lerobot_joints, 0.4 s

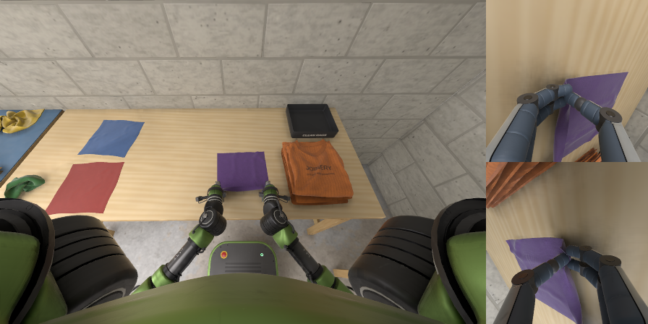R joints -39 -31 127 -58 -48 -115, 400 -111 29, 53 0 -85, -85 7 -53, 0, tips 0 -5 142, 12 7 144, -12 6 145. L joints -40 -31 127 -59 -50 -113, 399 113 29, 53 1 -85, 85 10 53, 0, tips 0 4 141, 12 -1 143, -12 -7 145. Torso joints 580. Base. Head 0 58. Camera 99 0 772, 53 0 -85, 0 -100 0
{"right_j1.pos": -38.6, "right_j2.pos": -31.2, "right_j3.pos": 127.4, "right_j4.pos": -58.1, "right_j5.pos": -47.5, "right_j6.pos": -114.6, "right_grip.pos": 0, "right_thumb_x.pos": 0.0, "right_thumb_y.pos": -5.2, "right_thumb_z.pos": 142.0, "right_index_x.pos": 11.5, "right_index_y.pos": 7.1, "right_index_z.pos": 144.2, "right_middle_x.pos": -11.5, "right_middle_y.pos": 6.4, "right_middle_z.pos": 144.5, "left_j1.pos": -39.5, "left_j2.pos": -31.0, "left_j3.pos": 127.4, "left_j4.pos": -59.4, "left_j5.pos": -49.6, "left_j6.pos": -112.9, "left_grip.pos": 0, "left_thumb_x.pos": 0.0, "left_thumb_y.pos": 4.3, "left_thumb_z.pos": 141.5, "left_index_x.pos": 11.5, "left_index_y.pos": -1.1, "left_index_z.pos": 142.6, "left_middle_x.pos": -11.5, "left_middle_y.pos": -7.1, "left_middle_z.pos": 144.7, "t1.pos": 580.1, "forward.pos": 0.0, "left.pos": 0.0, "turn_left.pos": 0.0, "pan.pos": 0.0, "tilt.pos": 58.0}

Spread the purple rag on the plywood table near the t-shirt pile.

{"right_j1.pos": -39.4, "right_j2.pos": -31.7, "right_j3.pos": 127.2, "right_j4.pos": -59.5, "right_j5.pos": -47.9, "right_j6.pos": -113.0, "right_grip.pos": 0, "right_thumb_x.pos": 0.0, "right_thumb_y.pos": 11.4, "right_thumb_z.pos": 132.9, "right_index_x.pos": 11.5, "right_index_y.pos": -6.7, "right_index_z.pos": 138.0, "right_middle_x.pos": -11.5, "right_middle_y.pos": -7.0, "right_middle_z.pos": 138.2, "left_j1.pos": -40.4, "left_j2.pos": -31.5, "left_j3.pos": 127.2, "left_j4.pos": -60.3, "left_j5.pos": -50.0, "left_j6.pos": -111.7, "left_grip.pos": 0, "left_thumb_x.pos": 0.0, "left_thumb_y.pos": -11.5, "left_thumb_z.pos": 132.4, "left_index_x.pos": 11.5, "left_index_y.pos": 7.6, "left_index_z.pos": 138.2, "left_middle_x.pos": -11.5, "left_middle_y.pos": 8.7, "left_middle_z.pos": 137.5, "t1.pos": 580.1, "forward.pos": 0.1, "left.pos": 0.1, "turn_left.pos": 0.0, "pan.pos": 0.0, "tilt.pos": 58.0}
